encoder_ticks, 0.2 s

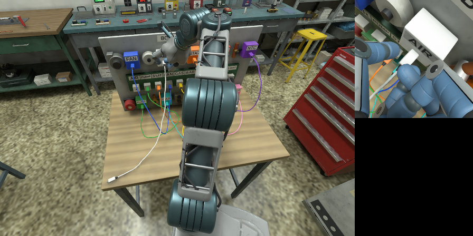R joints -68 69 21 66 -46 53 118, 635 312 324, 48 43 -77, 37 -89 -26, 6, tips 0 -39 158, -23 0 98, 0 -14 135, -1 0 151. Torso joints 590. Base. Head 9 50. Camera 17 176 698, 64 10 -76, 15 -99 0
1275,2833,2284,2795,1524,2650,3394,6,0,-39,158,-23,0,98,0,-14,135,-1,0,151,590,0,0,2048,2149,2611

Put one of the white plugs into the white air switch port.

1393,2735,2239,2767,1364,2687,3504,10,0,-39,158,-23,0,98,0,-10,140,3,0,148,590,0,0,2048,2148,2611
